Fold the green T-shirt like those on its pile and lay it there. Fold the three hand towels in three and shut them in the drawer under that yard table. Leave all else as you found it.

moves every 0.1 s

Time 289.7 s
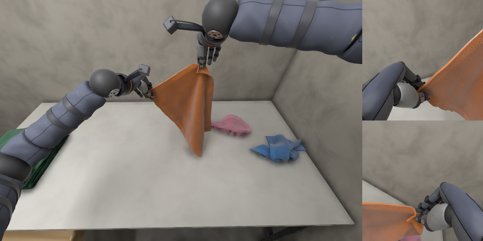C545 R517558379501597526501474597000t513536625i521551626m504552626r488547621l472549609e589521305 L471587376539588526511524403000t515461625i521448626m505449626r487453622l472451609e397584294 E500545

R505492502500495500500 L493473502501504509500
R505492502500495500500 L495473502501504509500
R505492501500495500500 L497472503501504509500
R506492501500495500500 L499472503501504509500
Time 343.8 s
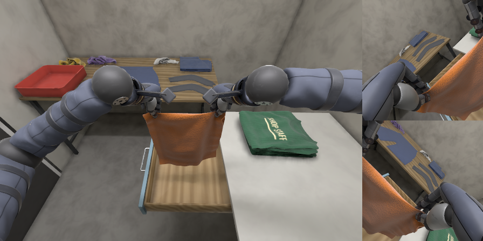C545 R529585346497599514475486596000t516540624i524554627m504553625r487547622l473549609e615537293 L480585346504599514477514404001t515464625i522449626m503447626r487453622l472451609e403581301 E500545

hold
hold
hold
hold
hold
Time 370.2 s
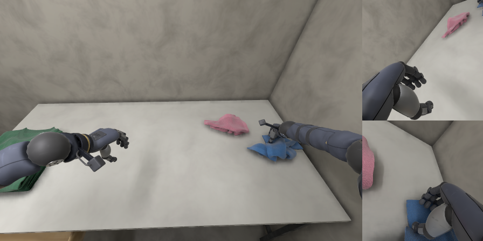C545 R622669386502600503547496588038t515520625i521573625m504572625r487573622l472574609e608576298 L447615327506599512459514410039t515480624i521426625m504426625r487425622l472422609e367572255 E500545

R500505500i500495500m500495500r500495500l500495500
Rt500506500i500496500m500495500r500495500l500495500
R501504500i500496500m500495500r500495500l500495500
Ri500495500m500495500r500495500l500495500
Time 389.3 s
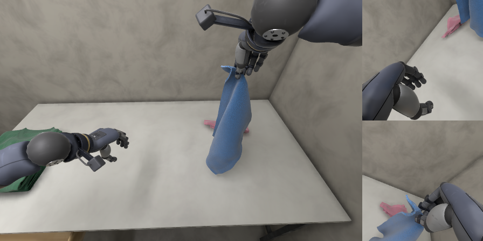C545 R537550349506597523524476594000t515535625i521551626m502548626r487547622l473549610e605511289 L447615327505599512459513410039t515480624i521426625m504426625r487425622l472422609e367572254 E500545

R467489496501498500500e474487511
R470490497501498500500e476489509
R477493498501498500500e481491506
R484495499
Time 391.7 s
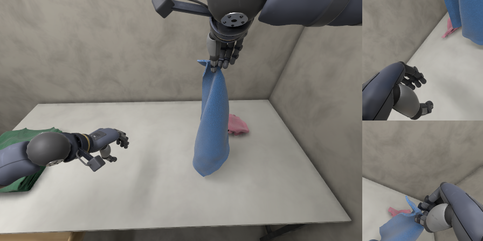C545 R522545348506597525521474594000t515535625i521551626m502548626r487547622l473549610e593505293 L447615327506599512459513410039t515480624i521426625m504426625r487425622l472422609e367572254 E500545

hold
hold
hold
hold
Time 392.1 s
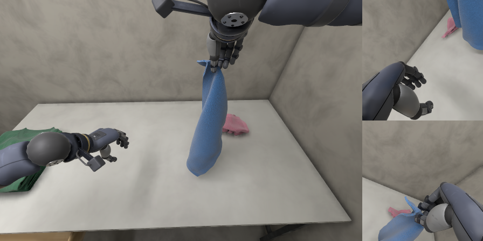C545 R522545348506597525521474594000t515535625i521551626m502548626r487547622l473549610e593505293 L447615327506599512459513410039t515480624i521426625m504426625r487425622l472422609e367572254 E500545

hold
hold
hold
hold
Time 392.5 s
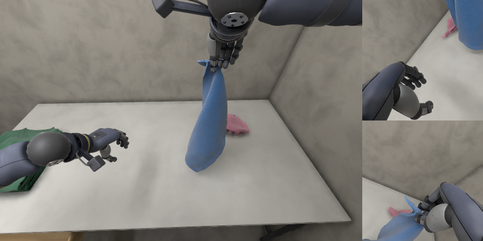C545 R522545348506597525521474594000t515535625i521551626m502548626r487547622l473549610e593505293 L447615327506599512459513410039t515480624i521426625m504426625r487425622l472422609e367572254 E500545

hold
hold
hold
hold
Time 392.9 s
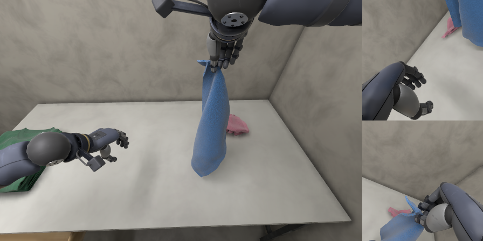C545 R522545348506597525521474594000t515535625i521551626m502548626r487547622l473549610e593505293 L447615327506599512459513410039t515480624i521426625m504426625r487425622l472422609e367572254 E500545

hold
hold
hold
hold
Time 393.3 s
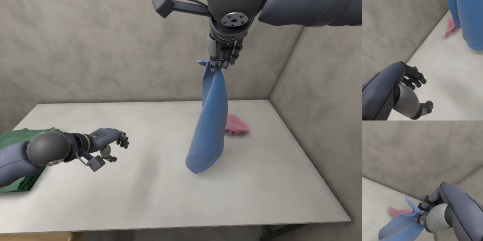C545 R522545348506597525521474594000t515535625i521551626m502548626r487547622l473549610e593505293 L447615327506599512459513410039t515480624i521426625m504426625r487425622l472422609e367572254 E500545

hold
hold
hold
hold
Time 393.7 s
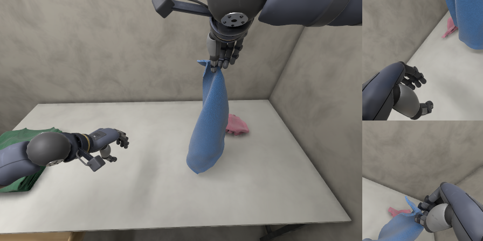C545 R522545348506597525521474594000t515535625i521551626m502548626r487547622l473549610e593505293 L447615327506599512459513410039t515480624i521426625m504426625r487425622l472422609e367572254 E500545

hold
hold
hold
hold
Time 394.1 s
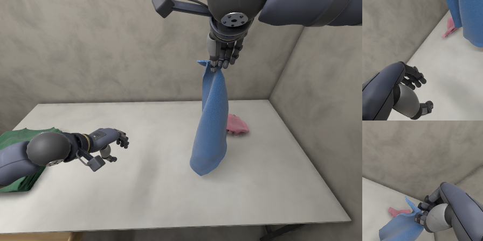C545 R522545348506597525521474594000t515535625i521551626m502548626r487547622l473549610e593505293 L447615327506599512459513410039t515480624i521426625m504426625r487425622l472422609e367572254 E500545

hold
hold
hold
hold
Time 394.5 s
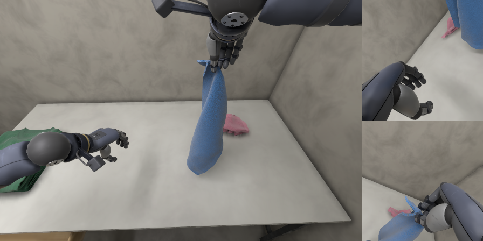C545 R522545348506597525521474594000t515535625i521551626m502548626r487547622l473549610e593505293 L447615327506599512459513410039t515480624i521426625m504426625r487425622l472422609e367572254 E500545

hold
hold
hold
hold
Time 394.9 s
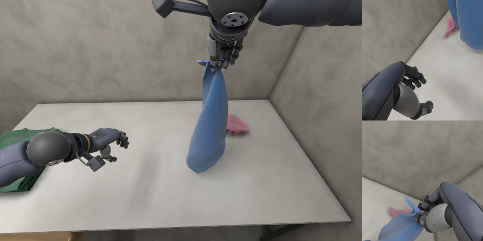C545 R522545348506597525521474594000t515535625i521551626m502548626r487547622l473549610e593505293 L447615327506599512459513410039t515480624i521426625m504426625r487425622l472422609e367572254 E500545

hold
hold
hold
hold
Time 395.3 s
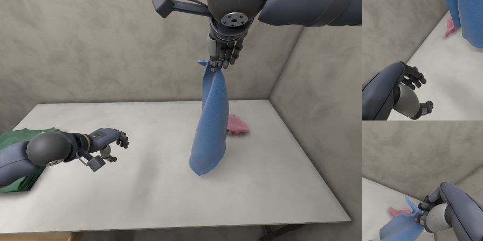C545 R522545348506597525521474594000t515535625i521551626m502548626r487547622l473549610e593505293 L447615327506599512459513410039t515480624i521426625m504426625r487425622l472422609e367572254 E500545

hold
hold
hold
hold
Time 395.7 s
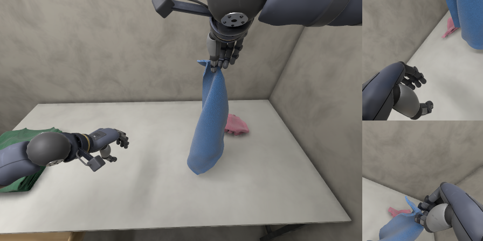C545 R522545348506597525521474594000t515535625i521551626m502548626r487547622l473549610e593505293 L447615327506599512459513410039t515480624i521426625m504426625r487425622l472422609e367572254 E500545

hold
hold
hold
hold
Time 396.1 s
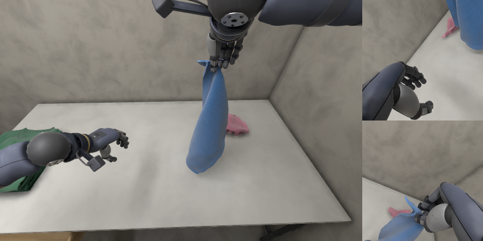C545 R522545348506597525521474594000t515535625i521551626m502548626r487547622l473549610e593505293 L447615327506599512459513410039t515480624i521426625m504426625r487425622l472422609e367572254 E500545

hold
hold
hold
hold
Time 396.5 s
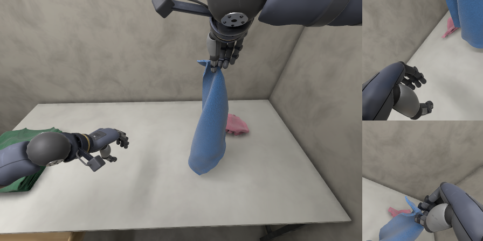C545 R522545348506597525521474594000t515535625i521551626m502548626r487547622l473549610e593505293 L447615327506599512459513410039t515480624i521426625m504426625r487425622l472422609e367572254 E500545

hold
hold
hold
hold
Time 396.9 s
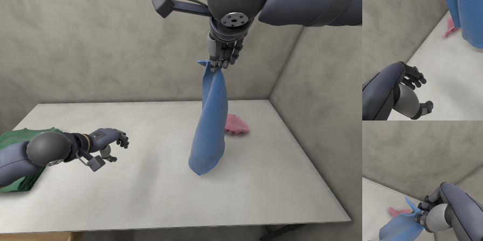C545 R522545348506597525521474594000t515535625i521551626m502548626r487547622l473549610e593505293 L447615327506599512459513410039t515480624i521426625m504426625r487425622l472422609e367572254 E500545

hold
hold
hold
hold
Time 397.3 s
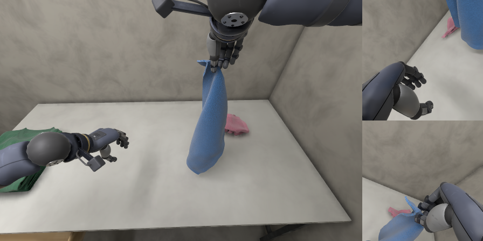C545 R522545348506597525521474594000t515535625i521551626m502548626r487547622l473549610e593505293 L447615327506599512459513410039t515480624i521426625m504426625r487425622l472422609e367572254 E500545

hold
hold
L501499500500498498500t500499500i500502500m500502500r500503500l500503500
L503497501500497495500t500497500i500501500m499500500
L505495501499495492500t501491499i500504500m500501500
